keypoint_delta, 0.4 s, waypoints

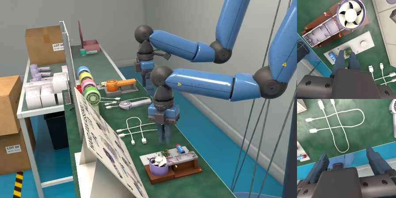R -33 467 1203, 0 100 0, -19 0 98, 94. L 22 550 928, 0 100 0, -93 0 38, 14. Base. Camera 1398, -3 39 92, 100 6 0

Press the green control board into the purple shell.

R500500500500500500500500500 L509511525498500489503500508 B500500500
